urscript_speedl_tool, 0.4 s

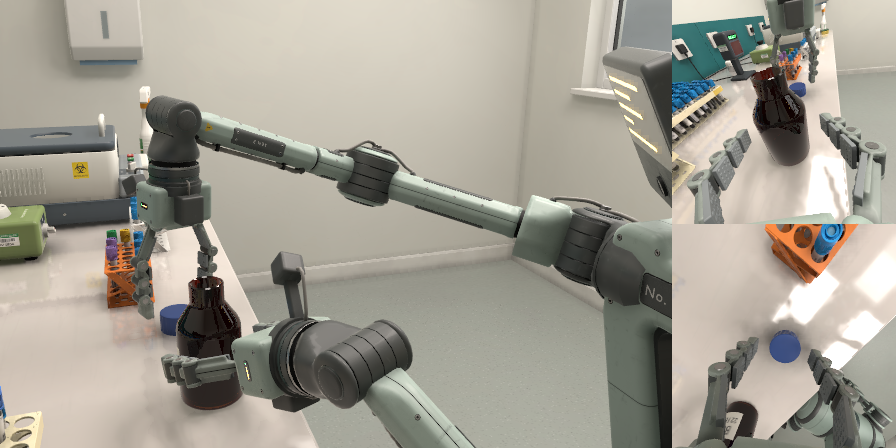R -216 348 782, -6 100 -1, 73 5 68, 75. L -126 330 606, -60 35 72, 76 0 64, 99. Camera 394, 0 30 96, 100 0 0

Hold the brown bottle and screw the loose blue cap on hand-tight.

speedl(in_tool([-0.004, 0.004, 0.047, -0.10, -0.08, 0.00]), a=5) # right
rq_move(90) # right
speedl(in_tool([0.000, 0.002, 0.059, 0.00, 0.00, 0.00]), a=5) # left
rq_move(37) # left
